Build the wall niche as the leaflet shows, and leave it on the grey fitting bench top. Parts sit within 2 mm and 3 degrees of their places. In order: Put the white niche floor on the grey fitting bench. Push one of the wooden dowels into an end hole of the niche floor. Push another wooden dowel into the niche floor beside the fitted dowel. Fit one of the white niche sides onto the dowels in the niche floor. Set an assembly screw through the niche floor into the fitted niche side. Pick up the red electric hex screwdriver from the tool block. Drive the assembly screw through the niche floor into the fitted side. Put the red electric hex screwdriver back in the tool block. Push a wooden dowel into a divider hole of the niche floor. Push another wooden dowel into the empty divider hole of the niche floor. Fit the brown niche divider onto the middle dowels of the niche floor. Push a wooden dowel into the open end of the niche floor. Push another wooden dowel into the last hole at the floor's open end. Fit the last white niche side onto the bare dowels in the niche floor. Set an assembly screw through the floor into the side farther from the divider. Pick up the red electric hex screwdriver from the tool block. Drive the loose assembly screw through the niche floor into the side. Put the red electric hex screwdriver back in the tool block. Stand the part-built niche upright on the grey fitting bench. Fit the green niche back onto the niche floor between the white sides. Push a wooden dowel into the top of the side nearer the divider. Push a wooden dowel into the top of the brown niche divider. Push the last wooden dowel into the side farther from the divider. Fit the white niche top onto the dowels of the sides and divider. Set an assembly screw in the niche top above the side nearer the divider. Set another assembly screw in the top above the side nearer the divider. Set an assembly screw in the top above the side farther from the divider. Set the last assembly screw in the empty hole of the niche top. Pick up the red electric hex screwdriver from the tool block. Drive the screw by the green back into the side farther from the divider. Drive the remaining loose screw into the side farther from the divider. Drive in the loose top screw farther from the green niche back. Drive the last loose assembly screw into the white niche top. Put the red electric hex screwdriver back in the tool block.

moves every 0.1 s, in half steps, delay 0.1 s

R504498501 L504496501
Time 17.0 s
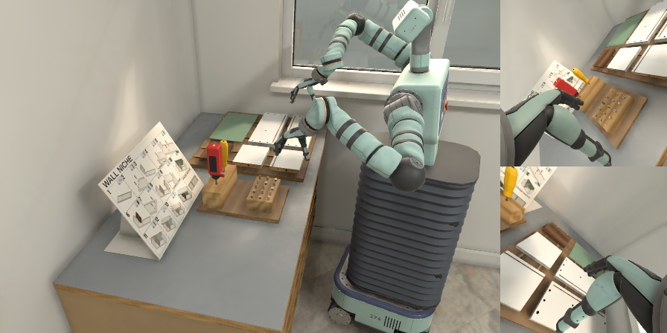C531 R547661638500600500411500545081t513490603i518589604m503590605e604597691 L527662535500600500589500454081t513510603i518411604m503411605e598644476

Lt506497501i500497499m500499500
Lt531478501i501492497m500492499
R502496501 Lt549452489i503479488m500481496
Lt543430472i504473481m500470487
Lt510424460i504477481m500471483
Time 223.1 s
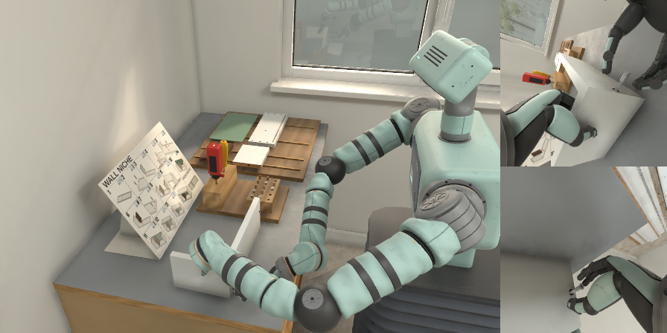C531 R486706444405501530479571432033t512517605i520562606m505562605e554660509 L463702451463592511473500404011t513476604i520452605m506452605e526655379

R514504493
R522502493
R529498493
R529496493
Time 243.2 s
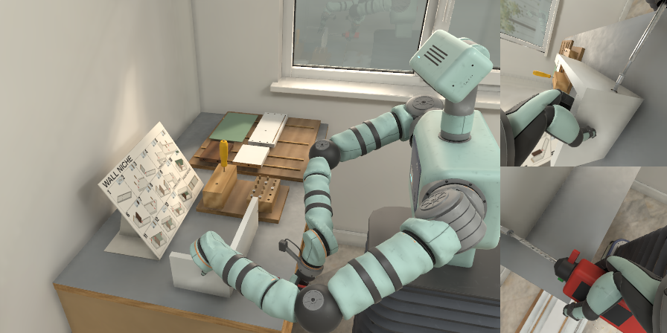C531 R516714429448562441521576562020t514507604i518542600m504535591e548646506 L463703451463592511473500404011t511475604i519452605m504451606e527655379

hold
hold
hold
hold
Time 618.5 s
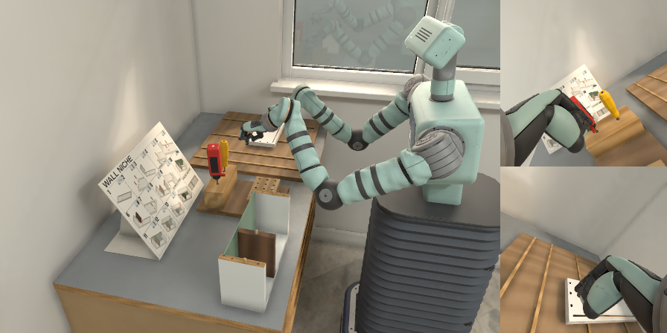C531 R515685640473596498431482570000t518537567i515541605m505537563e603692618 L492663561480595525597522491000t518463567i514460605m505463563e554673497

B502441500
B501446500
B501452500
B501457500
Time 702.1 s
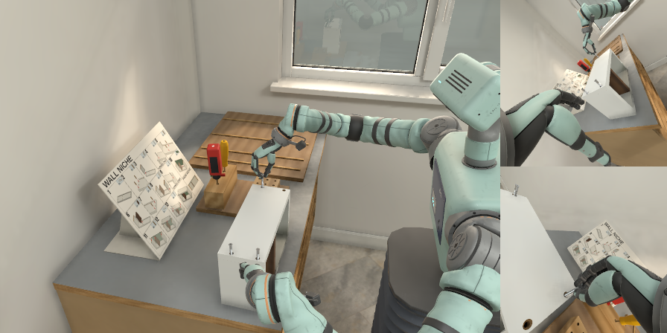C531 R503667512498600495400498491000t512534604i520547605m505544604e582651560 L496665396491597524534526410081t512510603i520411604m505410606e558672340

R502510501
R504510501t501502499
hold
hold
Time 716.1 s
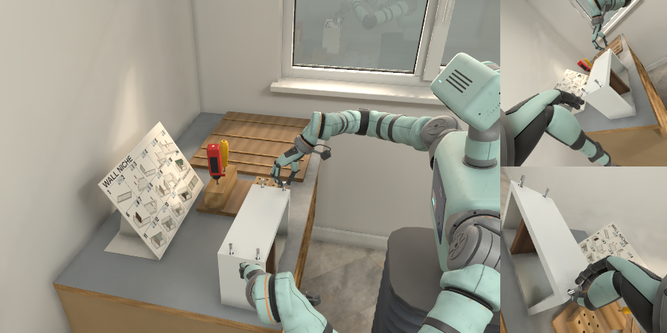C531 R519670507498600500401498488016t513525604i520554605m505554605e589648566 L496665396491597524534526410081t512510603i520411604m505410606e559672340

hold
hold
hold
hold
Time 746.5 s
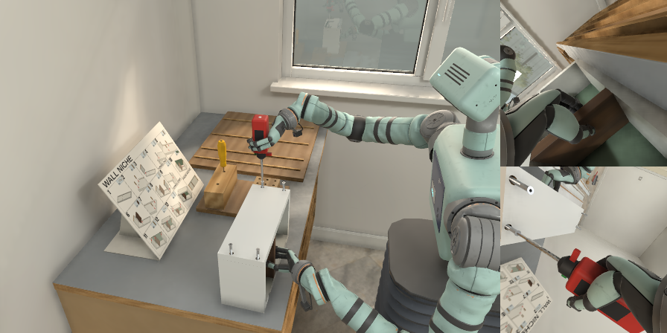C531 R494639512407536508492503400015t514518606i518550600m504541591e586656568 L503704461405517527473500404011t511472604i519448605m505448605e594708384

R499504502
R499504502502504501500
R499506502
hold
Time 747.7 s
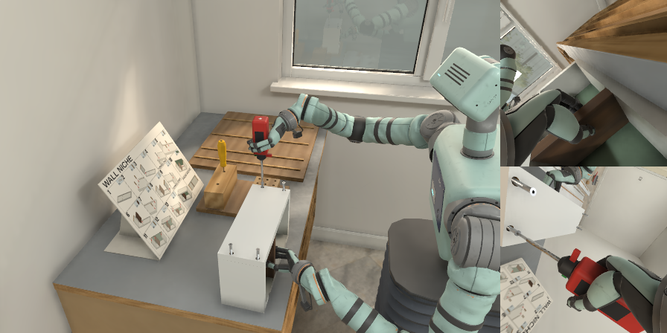C531 R494641512407536508492503400014t514519606i518550600m504541590e586657568 L503704461405517527473500404011t511472604i519448605m505448605e594708384

hold
R501504502 Lt510459472
hold
hold
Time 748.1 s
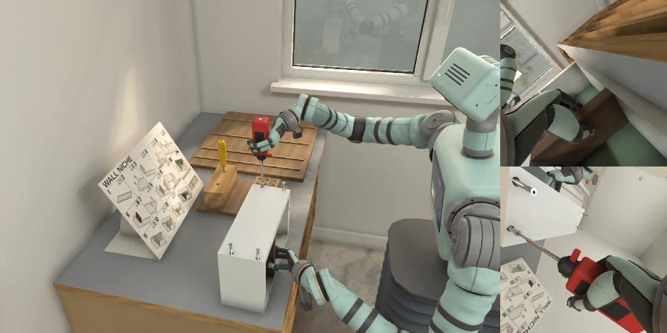C531 R494641512407536508492503400014t514519606i518550600m504541590e586657568 L503704461405517527473500404011t512472604i519448605m505448605e594708384

R499504502
hold
R499506502
hold
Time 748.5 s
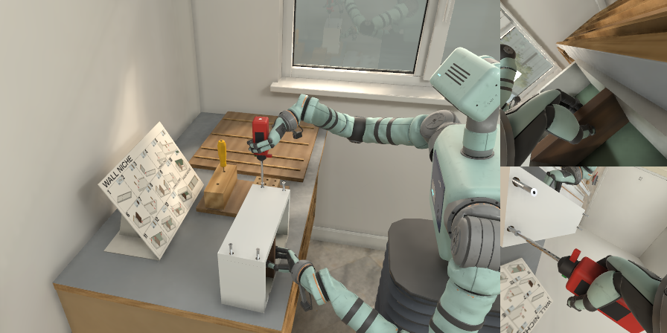C531 R494641512407536508492503400014t513519606i518550600m504541590e586657568 L503704461405517527473500404011t512472604i519448605m505448605e594708384

hold
hold
R499506502
hold
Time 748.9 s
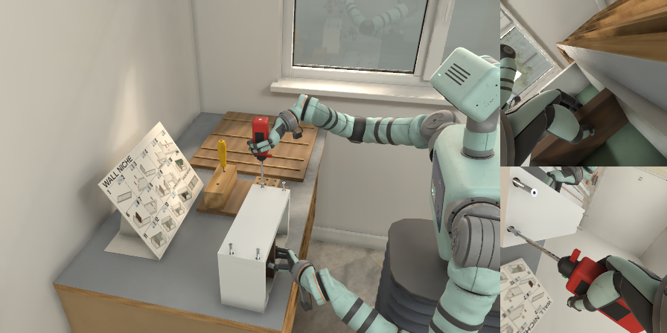C531 R494641512407536508492503400014t513519606i518550600m504541590e586658568 L503704461405517527473500404011t512472604i519448605m505448605e594708384

R501506502
R501508504
R499508504
hold
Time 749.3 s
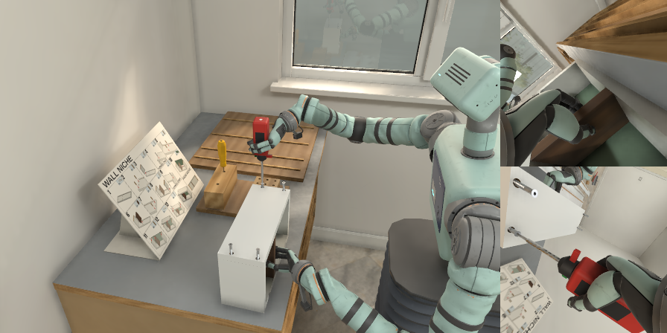C531 R494641512407536508492502400014t513519606i518550600m504541590e586658568 L503704461405517527473500404011t512472604i519448605m505448605e594708384

hold
R499508504
hold
R499508502
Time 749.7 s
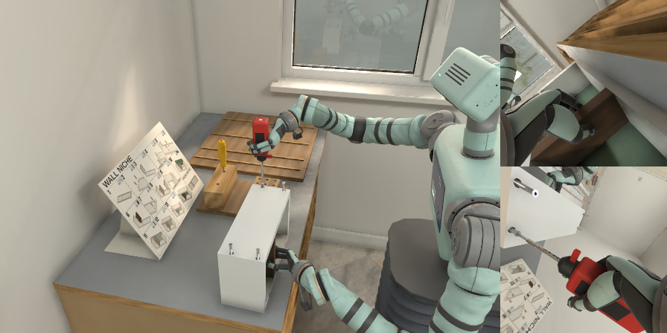C531 R494642512407536508492502400014t513519606i518550600m504541590e586658568 L503704461405517527473500404011t512472604i519448605m505448605e594708384

R499508502
hold
R499508504
hold
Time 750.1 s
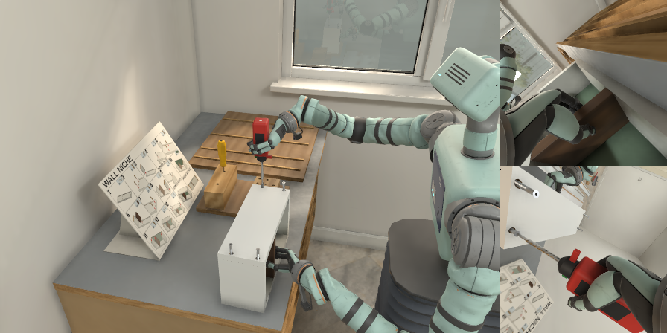C531 R494642511407536508493502400014t513519606i518550600m504541590e586658568 L503704461405517527473500404011t512472604i519448605m505448605e594708384

hold
R501508502
hold
R499508504
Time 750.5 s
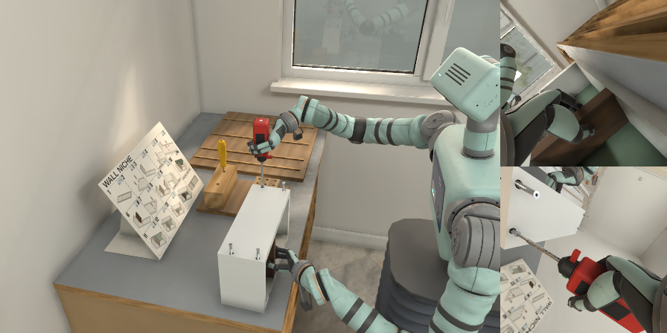C531 R494642511407536508492502400014t512520606i518550600m504541590e587658568 L503704461405517527473500404011t512472604i519448605m505448605e594708384

hold
hold
hold
hold
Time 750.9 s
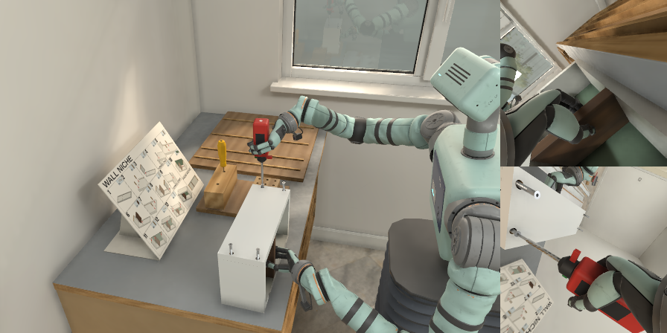C531 R494642512407536508493502400013t513520606i518550600m504541590e587658568 L503704461405517527473500404011t512472604i519448605m505448605e594708384

hold
R499506504
hold
R499506502
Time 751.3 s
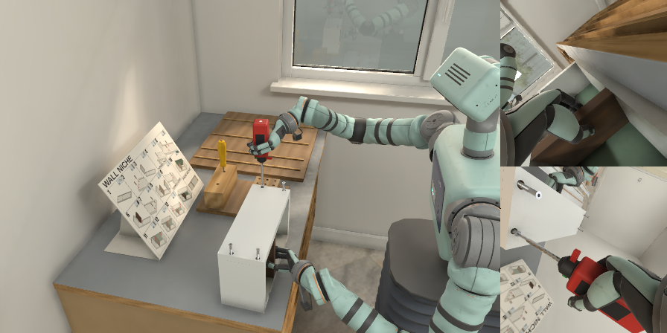C531 R494643512407536507493502400013t513520606i518550600m504541590e587659568 L503704461405517527473500404011t512472604i519448605m505448605e594708384

hold
R499504504
hold
hold
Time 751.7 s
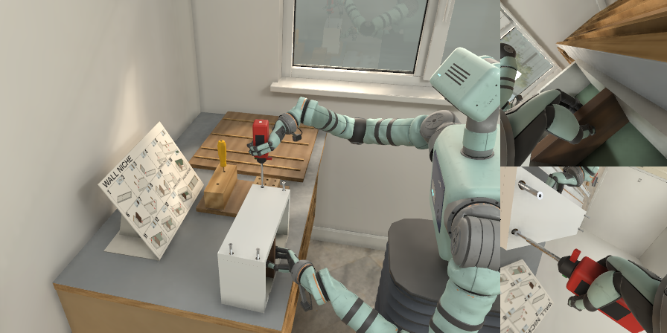C531 R494643512407536507493502400013t513520606i518550600m504541590e587659568 L503704461405517527473500404011t512472604i519448605m505448605e594708384

R499504502
hold
hold
hold
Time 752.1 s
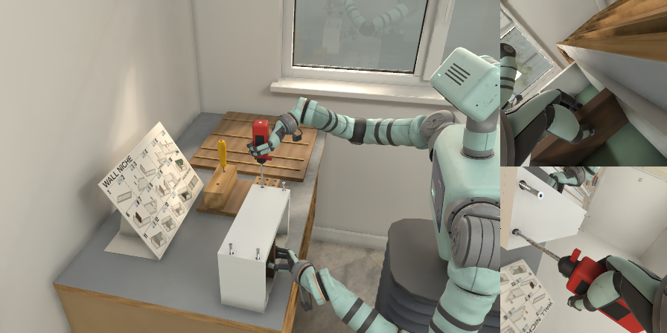C531 R494643512407536508492503400013t513520606i518550600m504541590e587659568 L503704461405517527473500404011t512472604i519448605m505448605e594708384

R499504502502504501500
hold
hold
R499506504
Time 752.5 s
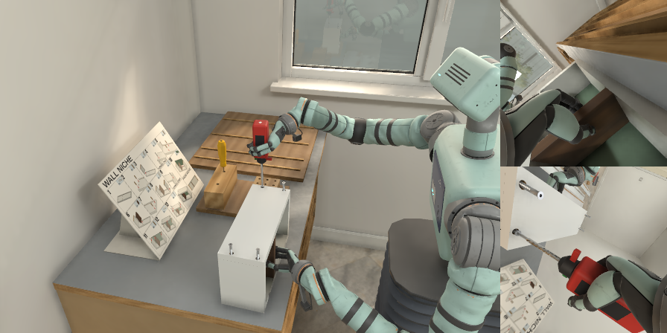C531 R494643512407536508493503400013t513520606i518550600m504541590e587659568 L503704461405517527473500404011t512472604i519448605m505448605e594708384

hold
hold
R499506504
hold
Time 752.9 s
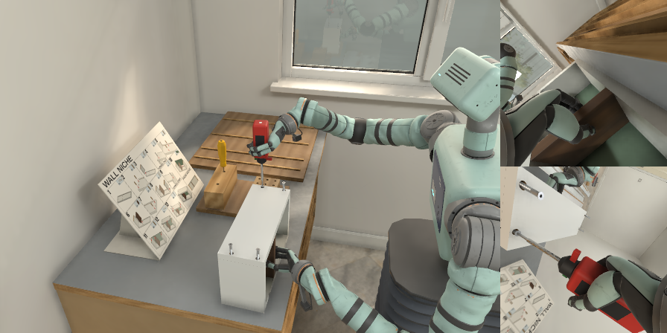C531 R494644512407536507493503400013t513520606i518551600m504541590e587659568 L503704461405517527473500404011t512472604i519448605m505448605e594708384

R499508504
hold
hold
hold
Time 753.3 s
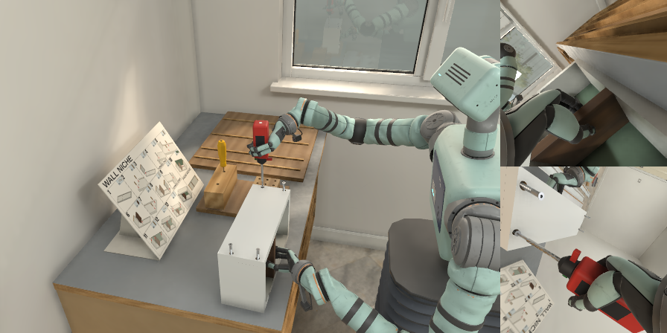C531 R494644511407536507493502400013t513520606i518551600m504541590e587659568 L503704461405517527473500404011t512472604i519448605m505448605e594708384

R499508504
hold
hold
hold
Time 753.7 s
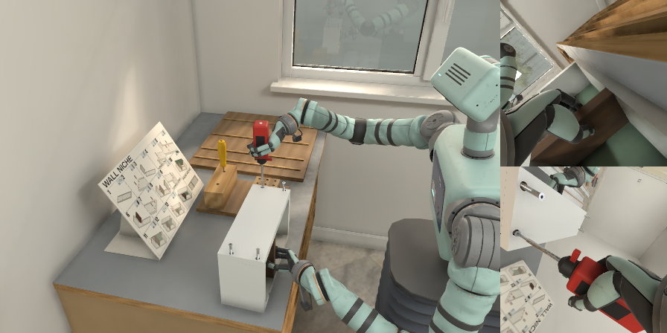C531 R494644511407536507493502400013t512520606i518551600m504541590e587659568 L503704461405517527473500404011t512472604i519448605m505448605e594708384

R499508504
hold
hold
R498508506
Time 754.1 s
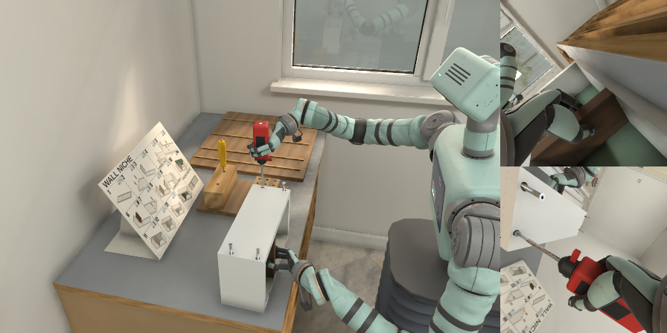C531 R494644511407536507494502400013t512520606i518551600m504541590e587659568 L503704461405517527473500404011t512472604i519448605m505448605e594708384

hold
R499508504
hold
R497508503
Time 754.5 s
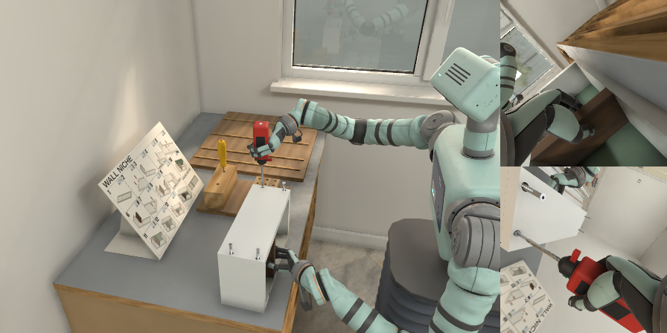C531 R494644511407536507494502400013t512520606i518551600m504541590e587659568 L503704461405517527473500404011t512472604i519448605m505448605e594708384

hold
R498508506
R498508506
hold
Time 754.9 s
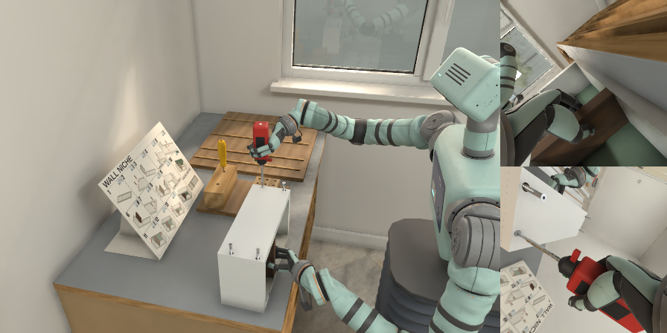C531 R494645511407536507494502400013t512521606i518551600m504541590e587659568 L503704461405517527473500404011t512472604i519448605m505448605e594708384

R499508504
R499508504
hold
hold
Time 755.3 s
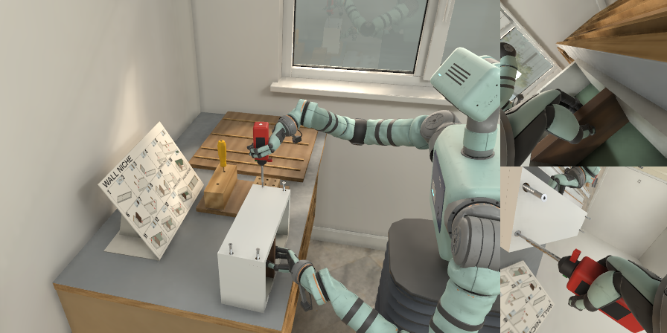C531 R494645511407536507494502400013t512521606i518551600m504541590e587660568 L503704461405517527473500404011t512472604i519448605m505448605e594708384

hold
hold
R497508505
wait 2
R498508506504508501500
Lt509459473m499522487
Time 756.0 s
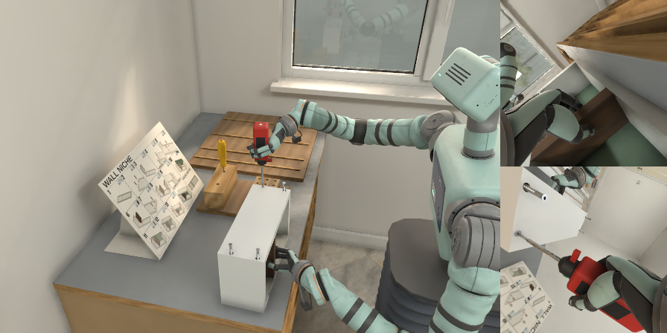C531 R494645511407536506495502400012t512521605i518551600m504541590e587660568 L503704461405517527473500404011t512472604i519448605m505448605e594708384

hold
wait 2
R497502505
R497492505
R498478506
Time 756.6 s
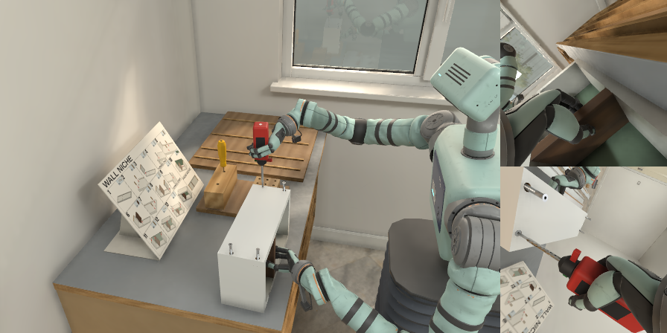C531 R494645511407536506495503400012t513521605i518551600m504541590e587659569 L503704461405517527473500404011t512472604i519448605m504448605e594708384

R503462503502510501500
R524446496502514501500e492480500
R544440489502518501500e497478505 Lt508458472m500521488
R560458483501522498500
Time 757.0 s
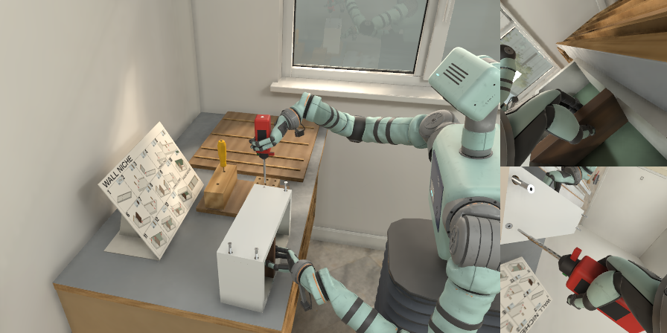C531 R497638512407535511490503401012t515521606i518551600m504541590e587657569 L503704462405517527472500404011t511472604i519448605m504448605e594708384

R565474482499522498500
R554484485499516498500
R537490491501510498500
R520492495500506500500
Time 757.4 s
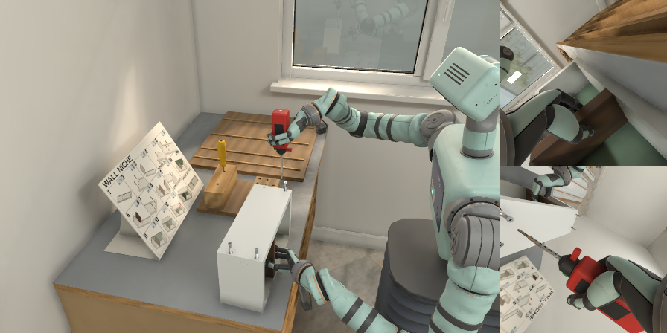C531 R509633509409536523477503403012t515521606i518551600m504541590e588653571 L503705462405517527472500404011t511472604i519448605m504448605e594708384

hold
hold
hold
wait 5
R505504497501500498500
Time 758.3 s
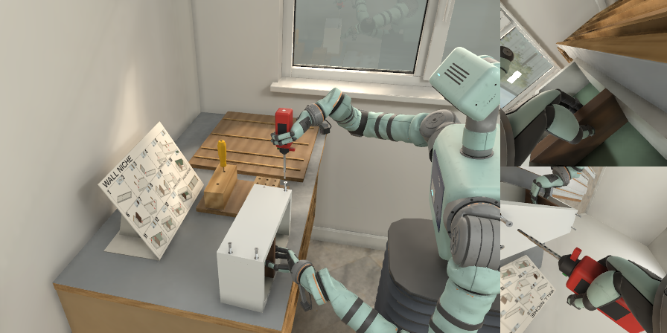C531 R510633509410535524475503403012t515521606i518551600m504541590e588653572 L503705462405517527472500404011t511472604i519448605m504448605e594708384

R509510498502500499500
R511510499504500499500
R509506498
R504504499
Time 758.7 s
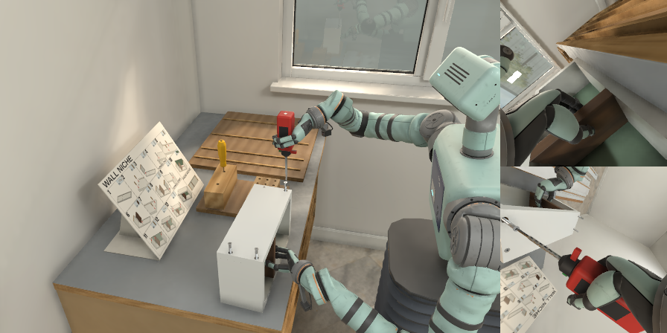C531 R512635509410535525475505403012t515521606i518551600m504541590e589654572 L503705462405517527472500404011t511472604i519448605m504448605e594708384

R501502498
hold
R501498496
R501498496
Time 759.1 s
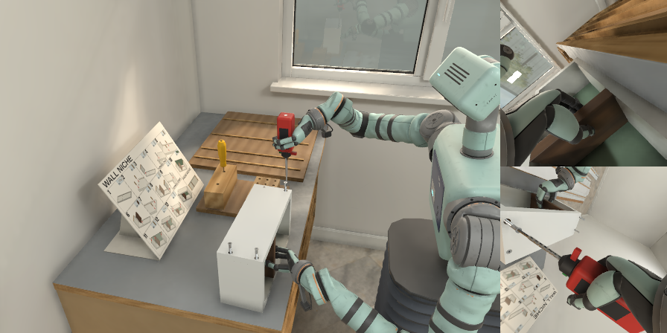C531 R512636509410535525475505403012t515521606i518551600m504541590e590654572 L503705462405517527472500404011t511472604i519448605m504448605e594708384

R499498498
R499498498
R501498496
hold
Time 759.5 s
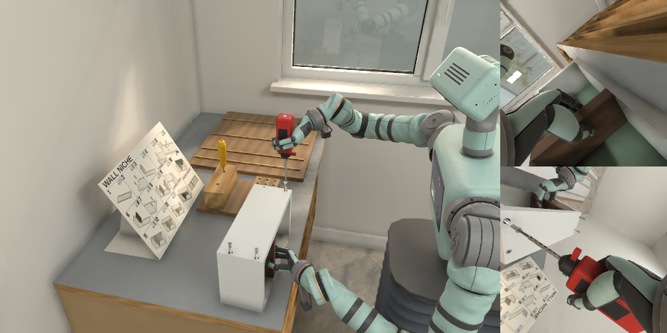C531 R511637509410535525475505403012t515521606i518551600m504541590e589655572 L503705462405517527472500404011t511472604i519448605m504448605e594708384

R501498498
R501500498
R501500496
R499500496
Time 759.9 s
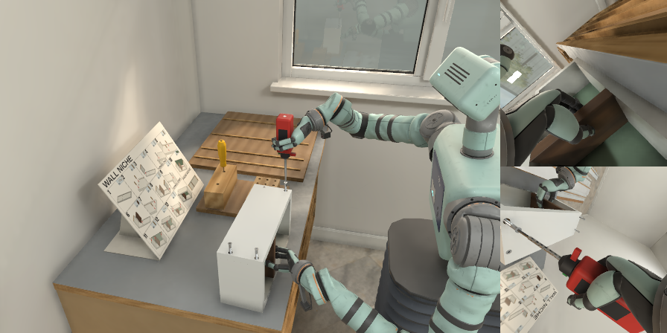C531 R511637509410536525475505403012t515521606i518551600m504541590e589655572 L503705462405517527472500404011t511472604i519448605m504448605e594708384

R498502499
R500502500
R501502498
R501502498
